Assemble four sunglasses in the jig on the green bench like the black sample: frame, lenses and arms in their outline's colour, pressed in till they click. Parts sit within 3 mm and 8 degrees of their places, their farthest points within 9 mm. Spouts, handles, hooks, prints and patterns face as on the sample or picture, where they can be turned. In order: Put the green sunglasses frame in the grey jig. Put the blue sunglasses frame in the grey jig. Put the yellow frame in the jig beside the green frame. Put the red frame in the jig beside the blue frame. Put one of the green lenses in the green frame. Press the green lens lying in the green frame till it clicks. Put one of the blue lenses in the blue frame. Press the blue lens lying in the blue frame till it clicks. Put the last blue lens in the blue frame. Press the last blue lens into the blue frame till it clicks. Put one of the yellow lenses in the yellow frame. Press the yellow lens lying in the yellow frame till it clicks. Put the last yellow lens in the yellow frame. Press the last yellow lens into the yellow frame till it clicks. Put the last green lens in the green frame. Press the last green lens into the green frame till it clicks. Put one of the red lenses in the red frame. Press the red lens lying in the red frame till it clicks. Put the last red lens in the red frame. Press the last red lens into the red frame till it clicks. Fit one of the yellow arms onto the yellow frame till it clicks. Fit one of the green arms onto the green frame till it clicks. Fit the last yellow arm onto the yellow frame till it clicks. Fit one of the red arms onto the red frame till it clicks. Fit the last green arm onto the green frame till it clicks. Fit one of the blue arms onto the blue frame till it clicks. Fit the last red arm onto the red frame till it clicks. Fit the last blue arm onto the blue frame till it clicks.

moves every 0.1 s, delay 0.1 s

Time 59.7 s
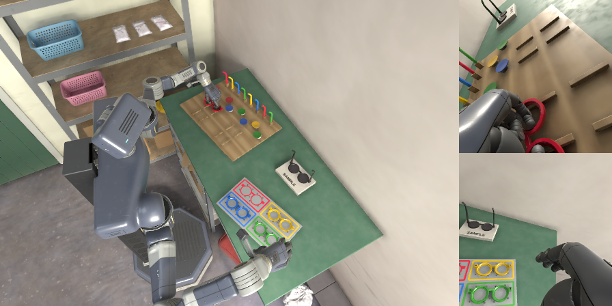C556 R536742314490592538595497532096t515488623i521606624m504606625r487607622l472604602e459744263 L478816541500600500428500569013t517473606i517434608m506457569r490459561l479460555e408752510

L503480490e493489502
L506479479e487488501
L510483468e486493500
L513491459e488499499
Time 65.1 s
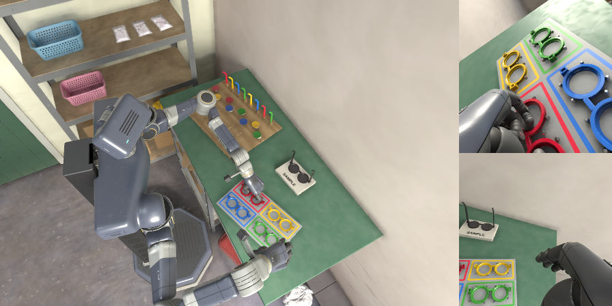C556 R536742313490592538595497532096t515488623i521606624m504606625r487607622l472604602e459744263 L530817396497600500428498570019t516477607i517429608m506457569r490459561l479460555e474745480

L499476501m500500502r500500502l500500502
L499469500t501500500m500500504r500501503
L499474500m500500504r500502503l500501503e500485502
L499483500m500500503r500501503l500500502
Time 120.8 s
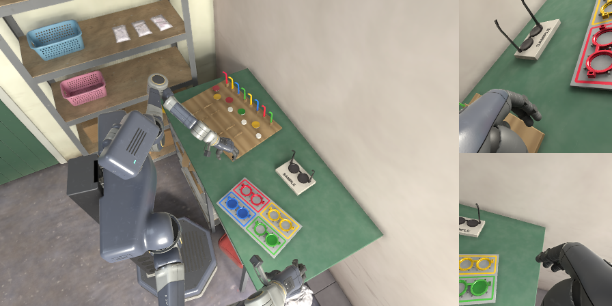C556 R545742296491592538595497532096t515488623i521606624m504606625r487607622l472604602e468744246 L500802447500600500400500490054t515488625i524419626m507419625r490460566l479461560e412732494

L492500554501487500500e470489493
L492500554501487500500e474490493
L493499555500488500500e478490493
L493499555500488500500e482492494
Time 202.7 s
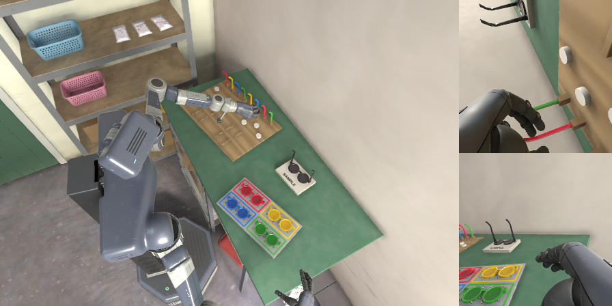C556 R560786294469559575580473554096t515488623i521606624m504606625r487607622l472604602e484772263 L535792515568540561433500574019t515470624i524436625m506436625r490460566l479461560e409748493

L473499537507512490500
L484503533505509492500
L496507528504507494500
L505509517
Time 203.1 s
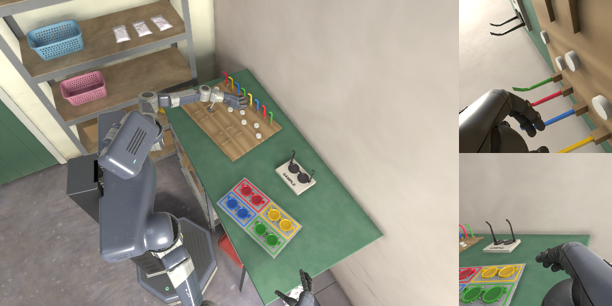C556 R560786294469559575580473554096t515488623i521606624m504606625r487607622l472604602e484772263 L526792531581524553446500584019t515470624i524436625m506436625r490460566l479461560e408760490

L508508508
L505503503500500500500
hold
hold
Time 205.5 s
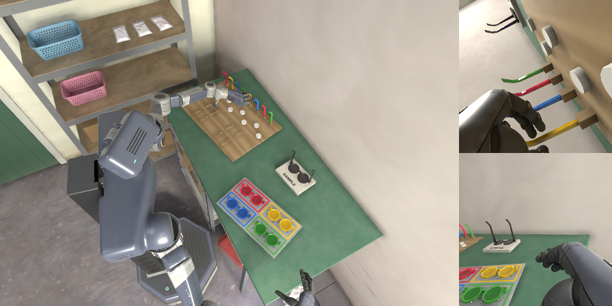C556 R561786294469559575580473554096t515488623i521606624m504606625r487607622l472604602e484772263 L533795537584523550449500586014t515468624i524439625m506439625r490460566l479461560e419760491

Lt500497500i500504500m500505500
Li500504500m500505500
Lt500497500i500504500m500505500
Lt500497500i500504500m500504500
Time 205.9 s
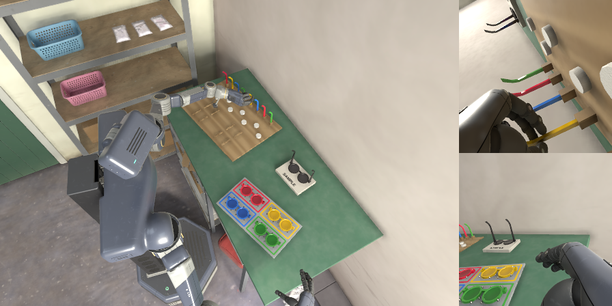C556 R561787294469559575580473554096t515488623i521606624m504606625r487607622l472604602e484772263 L533795537584523550449500586005t515464624i524444625m506446625r490460566l479461560e419760491

Lt500501500i500505500m500501500
Lt500499500i499500500m500501499
Lt500497499m500502499r500500499l500500499
Lt501495499i500500499m500503499r500500498l500500498
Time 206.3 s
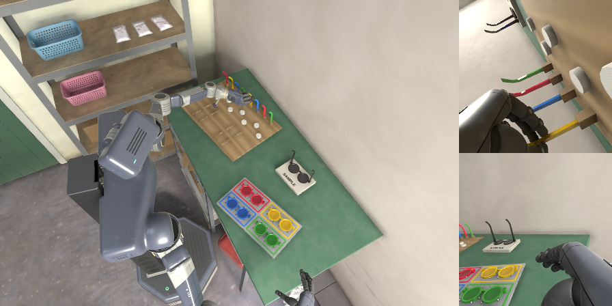C556 R561787294469559575580473554096t515488623i521606624m504606625r487607622l472604602e484772263 L533795537584523550449500586003t515465624i524446626m506447625r490460566l479461560e419760491

Lm500502499r500500497
Ll500500498
Lt500497499
Li499501500
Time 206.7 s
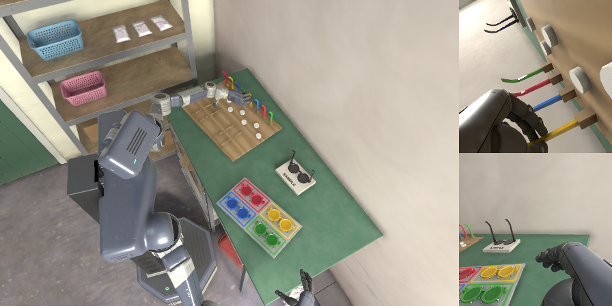C556 R561787294469559575580473554096t515488623i521606624m504606625r487607622l472604602e484772263 L533795537584523550449500586002t515464624i524446625m506447625r490460563l478461557e419760491

hold
L499498500
L498492500
L498484499
L495473497
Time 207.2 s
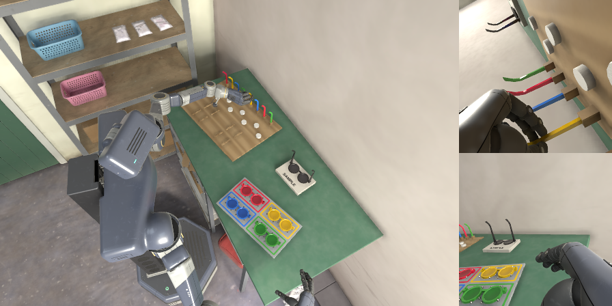C556 R561787294469559575580473554096t515488623i521606624m504606625r487607622l472604602e484772263 L533792537584523550449500586002t515464624i523446625m506447625r490460563l478461557e418759491

L492464492e483479505
L489472476e473482501
L491486459500499500500e470491497
L499494450
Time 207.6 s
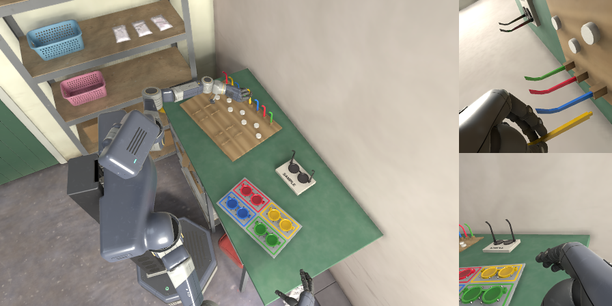C556 R561786294469559575580473554096t515488623i521606624m504606625r487607622l472604602e484771263 L529781527583523550448500586002t515464624i523446625m506448625r490460563l478461557e406752491

L507498447500499500500
L512501446
L513501447500499500500
L513501447
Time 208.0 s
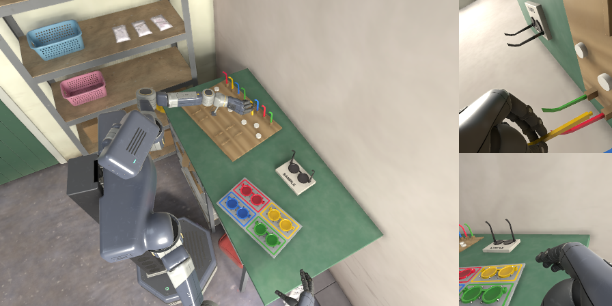C556 R561787294469559575580473554096t515488623i521606624m504606625r487607622l472604602e484771263 L534781504582523552447500585002t515464624i523446625m506448625r490460563l478461557e403752491

L513501447500499500500
L513501447499499501500
L513500447
L513501447500499500500
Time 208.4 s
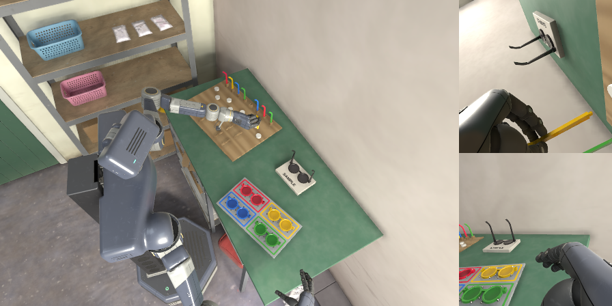C556 R561787294469559575580473554096t515488623i521606624m504606625r487607622l472604602e484771263 L541781480581524553446500584002t515464624i523446625m506448625r490460563l478461557e411752492

L513501448500499500500
L513501448500499501500
L513500448
L513501447500499500500
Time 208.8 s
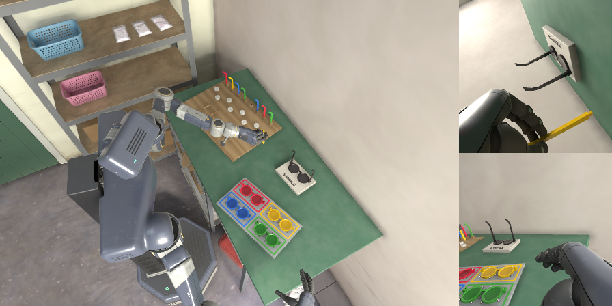C556 R561787293469559575580473554096t515488623i521606624m504606625r487607622l472604602e484771263 L547782457580525554444499583002t515464624i523446625m506448625r490460563l478461557e427754493

L513501448500498500500
L513500448
L512500448499499500500e550512479
L512501448e550511474
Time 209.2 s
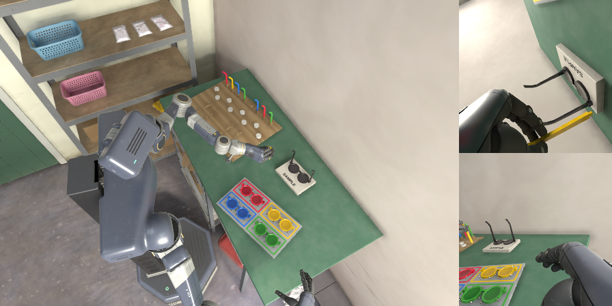C556 R561787293469559575580473554096t515488623i521606624m504606625r487607622l472604602e484772263 L553783433579526556442499582002t515464624i523446625m506448625r490460563l478461557e449760486

L513501448500499500500e549511469
L513501448500499500500e547509464
L512501448500499500500
L512500448500499500500
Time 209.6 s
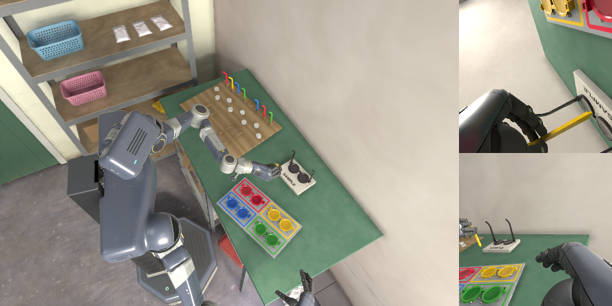C556 R561787293469559575580473554096t515488623i521606624m504606625r487607622l472604602e484772263 L560783410578526558441499580002t515464624i523446625m506448625r490460563l478461557e470764471

L512500447500499501500e537503454
L513500447e534499452
L513500448499499500500e529498451
L512501448e525497449
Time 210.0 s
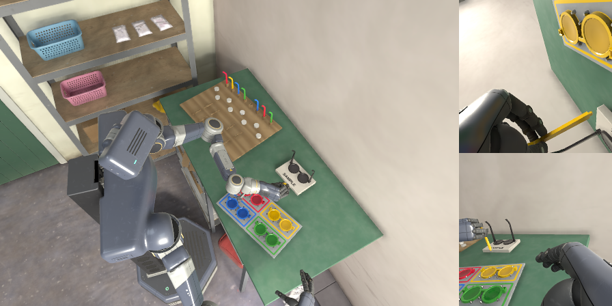C556 R561787293469559575580473554096t515488623i521606624m504606625r487607622l472604602e484772263 L567784386576527559439498579002t515464624i523446625m506448625r490460563l478461557e485765449

L512501448500500500500e520496448
L511501450500499500500e515495447
L510502453e511493449
L509505458
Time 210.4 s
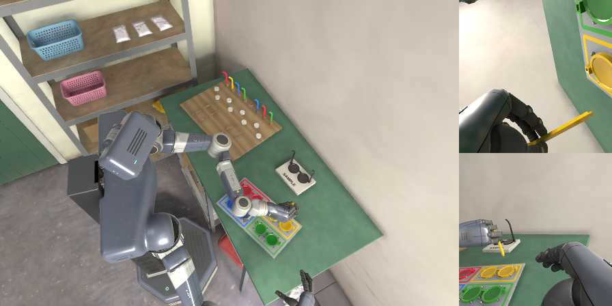C556 R561787293469559575580473554096t515488623i521606624m504606625r487607622l472604602e484772263 L572785364574528561437498578002t515464624i523446625m506448625r490460563l478461557e492762426

L508509465499500500500
L505512481
L501513495
L499508501
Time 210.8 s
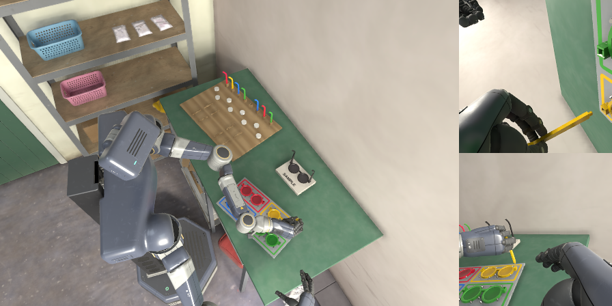C556 R561787293469559575580473554096t515488623i521606624m504606625r487607622l472604602e484772263 L575790354574528561437498577002t515464624i523446625m506448625r490460563l478461557e492763415

hold
hold
hold
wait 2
L498499502
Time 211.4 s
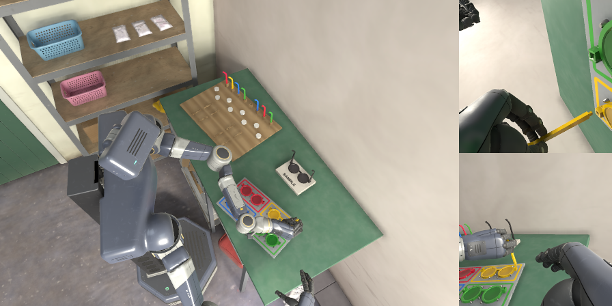C556 R561787293469559575580473554096t515488623i521606624m504606625r487607622l472604602e484772263 L575791354574528561437499578002t515464624i523446625m506448625r490460563l478461557e492763415

hold
hold
hold
L498499501501500501500
L498499501501500502500
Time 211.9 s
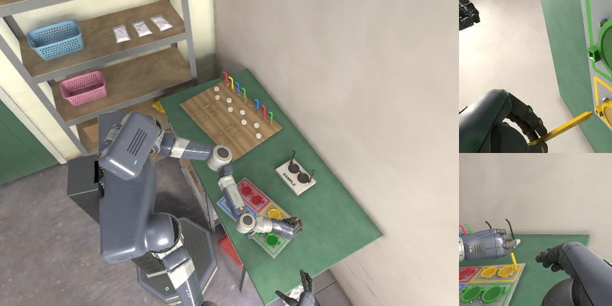C556 R561787293469559575580473554096t515488623i521606624m504606625r487607622l472604602e484772263 L575791354574528561437498578002t515464624i523446625m506448625r490460563l478461557e492763415

L499498501501500502500
L498499500501500502500
L498501500
L499502501
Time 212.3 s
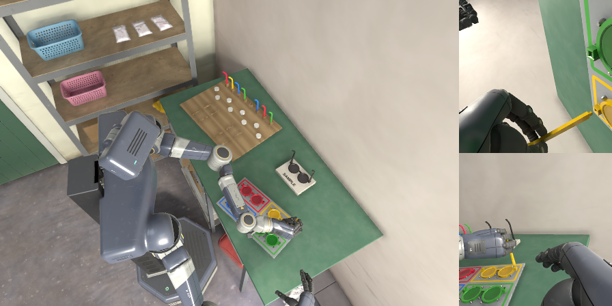C556 R561787293469559575580473554096t515488623i521606624m504606625r487607622l472604602e484772263 L575791354573530561437495578002t515464624i523446625m506448625r490460563l478461557e492763415

L499502501
L498502501
L498502501
L499502501
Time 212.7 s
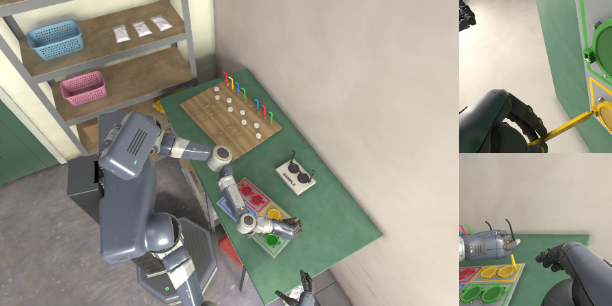C556 R561787293469559575580473554096t515488623i521606624m504606625r487607622l472604602e484772263 L575793354573530561437495578002t515464624i523446625m506448625r490460563l478461557e492764415

L499502501
L498502501
hold
L499499501
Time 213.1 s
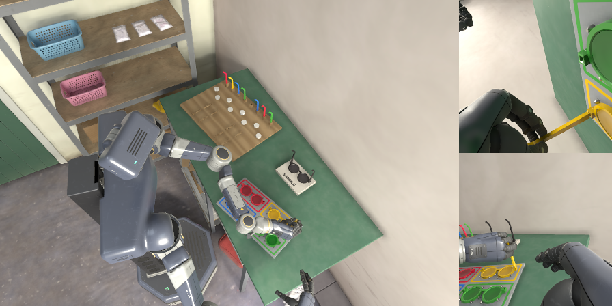C556 R561787293469559575580473554096t515488623i521606624m504606625r487607622l472604602e484772263 L575794354573530561437495578002t515464624i523446625m506448625r490460563l478461557e492764415

hold
hold
L499499501499500499500t501492498i500503499m500503499
L498499502498501499500t503478491i498511495m499510495r500499499l501499499
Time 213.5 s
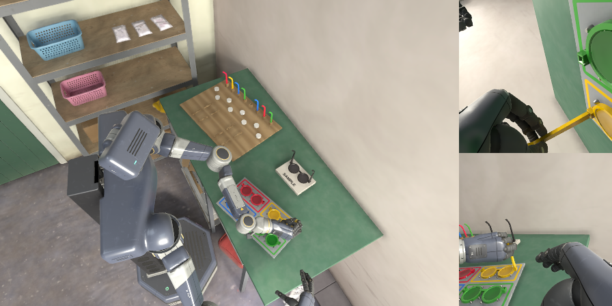C556 R561787293469559575580473554096t515488623i521606624m504606625r487607622l472604602e484772263 L575794354574529561437496578002t515464624i523446625m507448625r490460563l478461557e492764415

L498499502497502498500t505463481i496519491m498518490r500499498l501499498
L498499502497502498500t507455471i494523487m497523485r500500497l501499498
L498502502r500500497l500500498
L499503501500501499500i495523487m497523484l500500498
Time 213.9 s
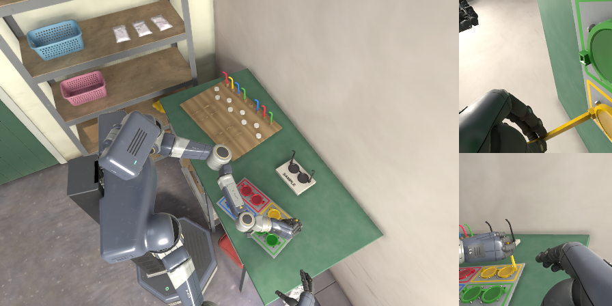C556 R561787293469559575580473554096t515488623i521606624m504606625r487607622l472604602e484772263 L575794355576530558439500579000t515461623i523447625m506448625r490459560l479460555e491765417

L499505500r500499497l500500498
L499507501l500499498
L498509501
L498510501r499499498l500499498
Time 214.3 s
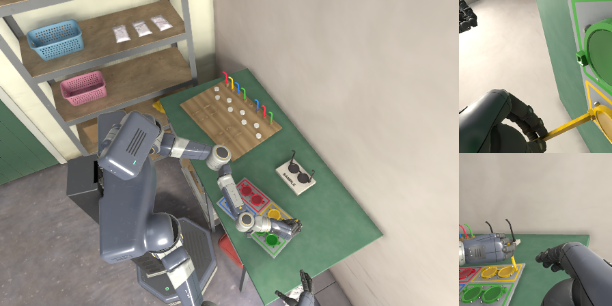C556 R560787293469559575580473554096t515488623i521606624m504606625r487607622l472604602e484772263 L575794354577528558440501580000t514461623i524448625m507448625r490458557l478459552e491766417

hold
L499508502
L499504502
L498500502
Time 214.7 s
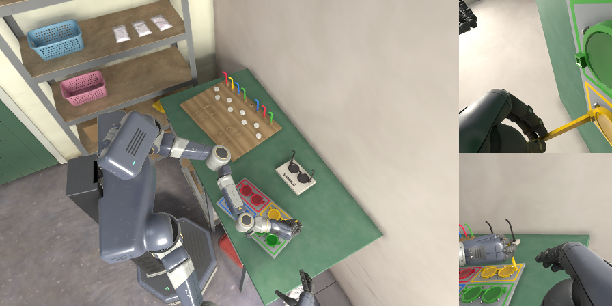C556 R561787293469559575580473554096t515488623i521606624m504606625r487607622l472604602e484772263 L575794354577528558440501580000t514461623i524448625m507448625r490458556l478458551e491766417

L498498503
L499496502
hold
hold
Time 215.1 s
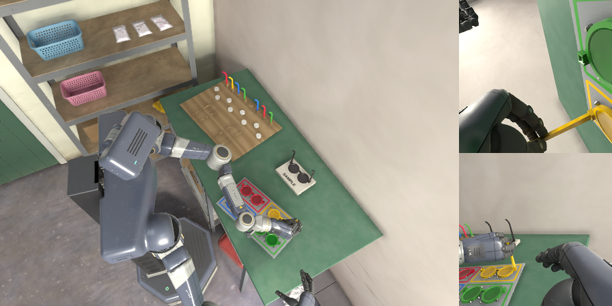C556 R561787293469559575580473554096t515488623i521606624m504606625r487607622l472604602e484772263 L575794355576530558440500580000t515461623i524448625m507448625r490458556l478458551e491765418

hold
hold
L498500501500499500500
Lt505466482i495518492m498519489
L498500500500499499500t501487496i498506498m499507497
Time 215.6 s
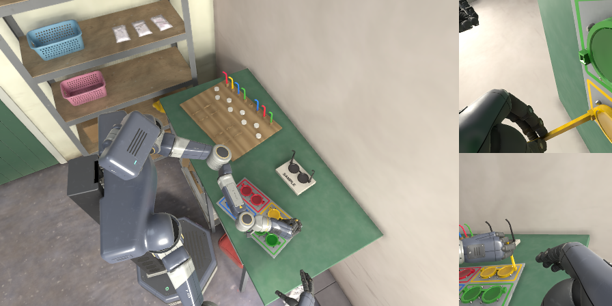C556 R561787293469559575580473554096t515488623i521606624m504606625r487607622l472604602e484772263 L575794355576530558439500579000t515461623i524448625m507448625r490458556l478458551e491765417

Lt500501500i499499500m500499500
L499500501t500502500i499498500m501498500
Lt500502499i500497499m500497499
Lt500503499i500496499m500496499
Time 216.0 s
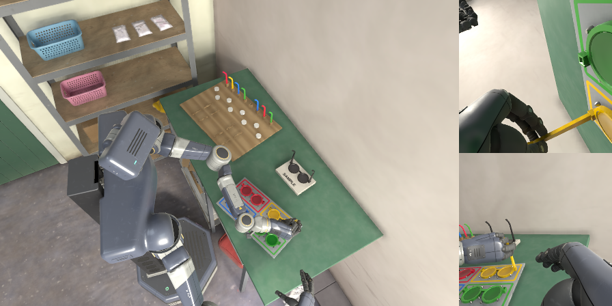C556 R561787293469559575580473554096t515488623i521606624m504606625r487607622l472604602e484772263 L575794354575529559438500579003t515464624i524445625m507446626r490458556l478458551e491766417

Lt500505500i500494500m500492500r500500503l500501504
Lt500503501m500494500r500501503l500501503
L498499500t500504501i500494501m500494500r500502507l501502506
L493499497r500500504l501501503
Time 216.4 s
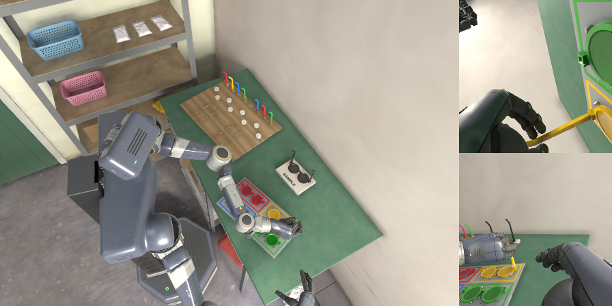C556 R561787293469559575580473554096t515488623i521606624m504606625r487607622l472604602e484772263 L575794354575529559438500579014t515468624i524440625m507439625r490458559l478459554e491766417

L487499494r500500503l500500503e501498496
L477498493r500500502l500500502
L468497497r500500502
L464497514r500500502
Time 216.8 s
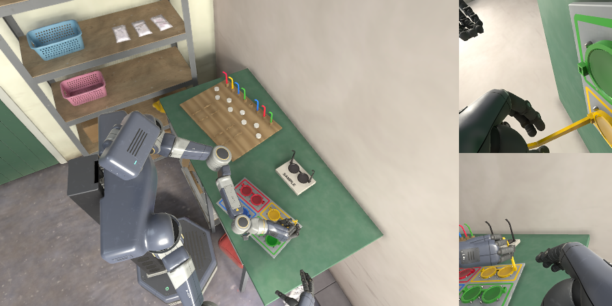C556 R561787293469559575580473554096t515488623i521606624m504606625r487607622l472604602e484772263 L567794352576529559439500579019t515470624i524436625m507436625r490459563l478460558e491767417

L467494532r500500502l501500501
L480488544501500500500e495502544
L494484549501501500500r500501501e494496547
L504480550e492492547
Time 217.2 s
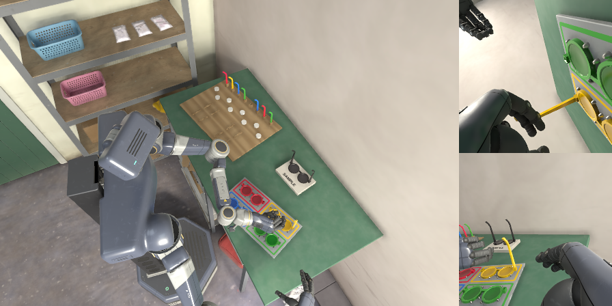C556 R561786293469559575580473554096t515488623i521606624m504606625r487607622l472604602e484772263 L556790366576529558439500580019t515470624i524436625m507436625r490459565l479461559e488768436

L511478548e491490543
L515477547501500499500e490487540
L516478546501501499500e489485537
L516478546e487484536
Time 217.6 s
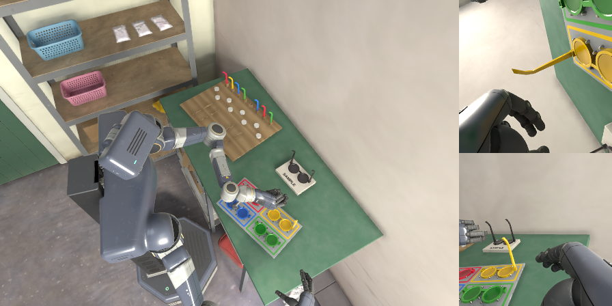C556 R561787293469559575580473554096t515488623i521606624m504606625r487607622l472604602e484772263 L562780387577528557440500580019t515470624i524436625m507436625r490460566l479461559e483763455

L516477547500501499500e485484534
L516477547e484483531
L515479547500501499500e482483529
L513482548
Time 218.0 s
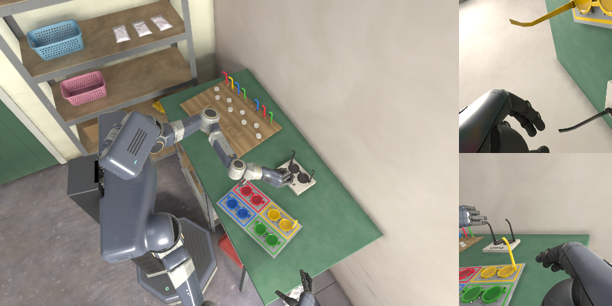C556 R561787293469559575580473554096t515488623i521606624m504606625r487607622l472604602e484771263 L569771407578527556441500581019t515470624i524436625m507436625r490460566l479461559e475755469

L510485550500501500500
L506489552500501499500
L502493554501501499500
L497498554501502499500e468488524
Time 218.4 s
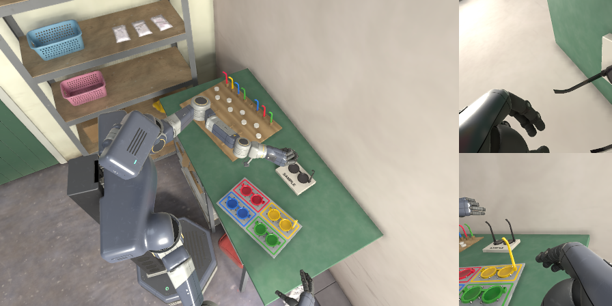C556 R561787293469559575580473554096t515488623i521606624m504606625r487607622l472604602e484772263 L573765430579526555443500582019t515470624i524436625m507436625r490460566l479461559e463750481

L493503553
L489509551500501500500
L486513550500501500500
L482516548500501499500
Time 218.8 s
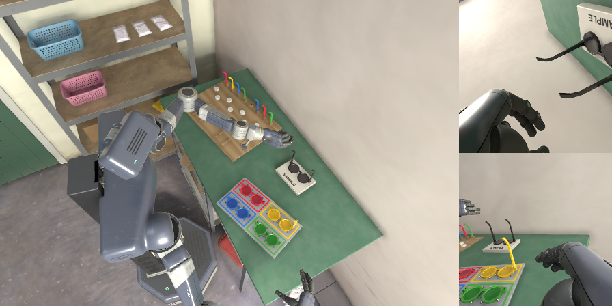C556 R561787293469559575580473554096t515488623i521606624m504606625r487607622l472604602e484771263 L570768453581525554445500583019t515470624i524436625m507436625r490460566l479461559e447748490

L480520546500501499500
L478522544
L478523543500501500500
L478522543501501499500
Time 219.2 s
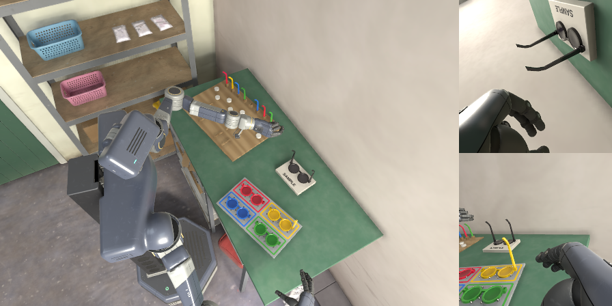C556 R561787293469559575580473554096t515488623i521606624m504606625r487607622l472604602e484771263 L561777473582524553446500584019t515470624i524436625m507436625r490460566l479461559e431753493

L479522542501501499500
L482522540
L486521537500501500500
L493520532
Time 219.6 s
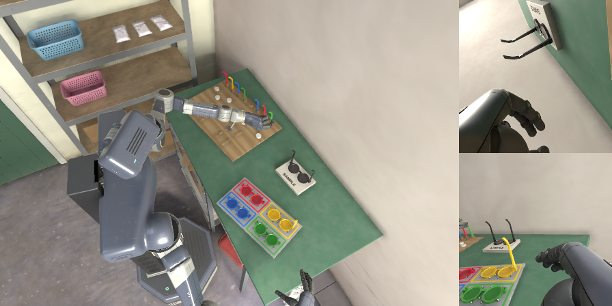C556 R561787294469559575580473554096t515488623i521606624m504606625r487607622l472604602e484771263 L553787491583522551447500585019t515470624i524436625m507436625r490460566l479461559e421756492

L501519526
L507515516
L509509509
L505503503
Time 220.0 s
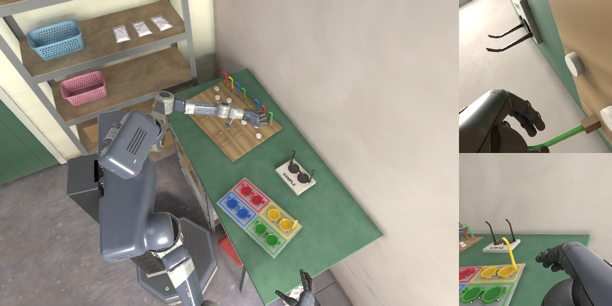C556 R561787294469559575580473554096t515488623i521606624m504606625r487607622l472604602e484771263 L554794501583523551448500585019t515470624i524436625m507436625r490460566l479461559e425759491

hold
L499499499
hold
hold
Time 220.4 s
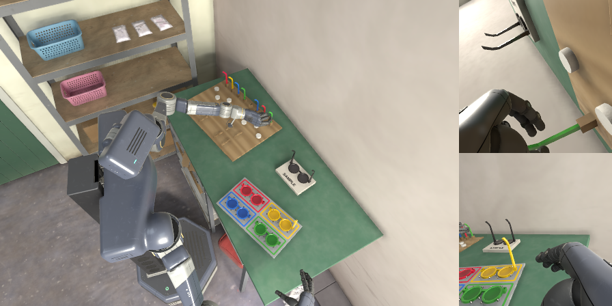C556 R561787294469559575580473554096t515488623i521606624m504606625r487607622l472604602e484771263 L555795501583523551448500585019t515470624i524436625m507436625r490460566l479461559e425759491

hold
hold
L499500499
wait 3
L504499503500501500500
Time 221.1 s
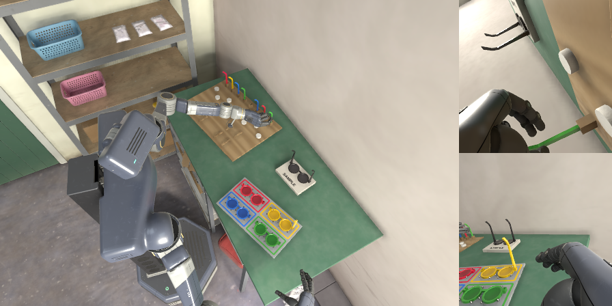C556 R561787294469559575580473554096t515488623i521606624m504606625r487607622l472604602e484771263 L555795501583523551448500585019t515470624i524436625m507436625r490460566l479461559e425759491

L508499505
L510499506500501500500
L509499505
L504498503
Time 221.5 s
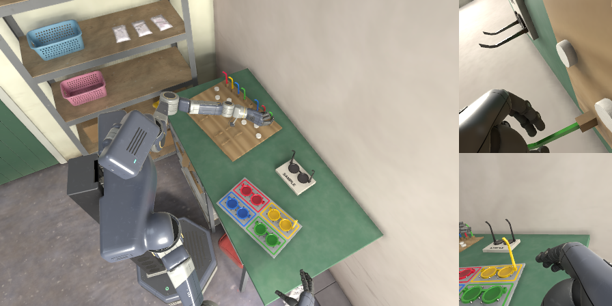C556 R561787294469559575580473554096t515488623i521606624m504606625r487607622l472604602e484771263 L559795503584523550449500586019t515470624i524436625m507436625r490460566l479461559e431758491

hold
hold
Lt500496500i500504500m500504500
Li500505500
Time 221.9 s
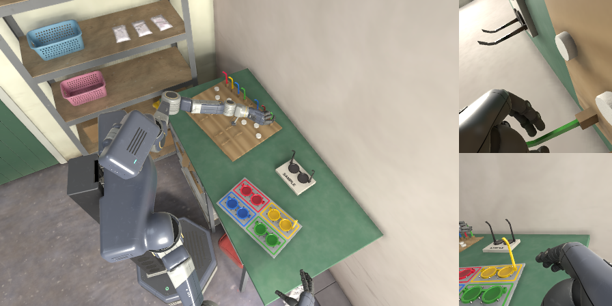C556 R561787293469559575580473554096t515488623i521606624m504606625r487607622l472604602e484771263 L559795504584523550449500586019t515470624i524436625m507436625r490460566l479461559e431758491

Lt500496500i500505500m500505500
L499500500t500496500i500506500m500505500
Lt500496500i500505500m500505500
Lt500496500i500506500m500505500
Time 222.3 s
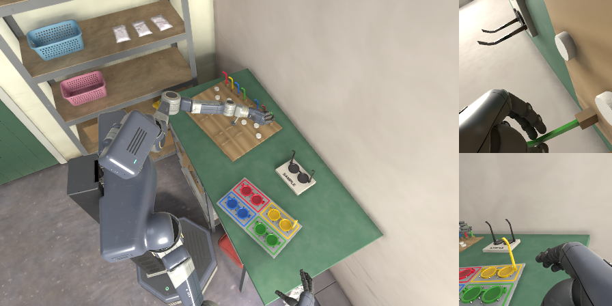C556 R561787294469559575580473554096t515488623i521606624m504606625r487607622l472604602e484771263 L559795504584523550449500586007t515465624i524443626m507443625r490460566l479461559e431758491

Lt500496500i500506500m500505500
Lt499500500i500504500m500503500
Lt500497499i499502499m499500500r500500499
Lm499499499r500500498l500500499
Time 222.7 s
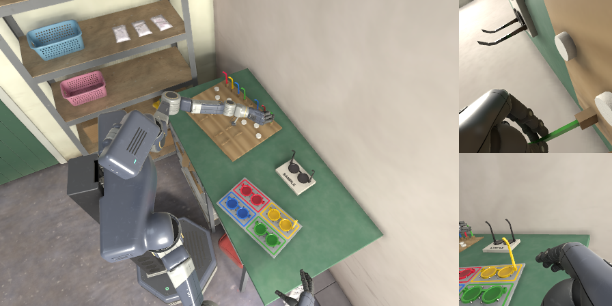C556 R561787293469559575580473554096t515488623i521606624m504606625r487607622l472604602e484771263 L559795504584523550449500586002t515465625i524447626m507447626r490460566l479461559e431758491

Li499500499m500500499l500500498
Lr500499498
hold
hold
L499493500
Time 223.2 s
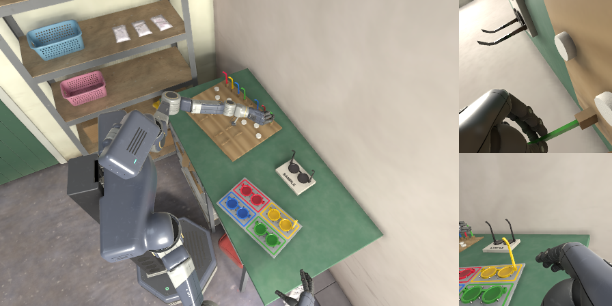C556 R561787294469559575580473554096t515488623i521606624m504606625r487607622l472604602e484771263 L559795504584523550449500586002t515463624i523446626m507446625r490459563l478460557e431758491

L499484499
L498472497
L496463491
L493465475500499500500
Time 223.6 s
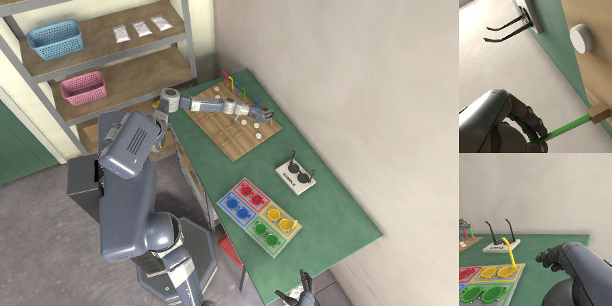C556 R561787294469559575580473554096t515488623i521606624m504606625r487607622l472604602e484771263 L559786503584523550449500586002t515463624i523446626m507446625r490459563l478461557e429749493

L491473458500498500500
L490479451
L490482450500498500500
L490484449
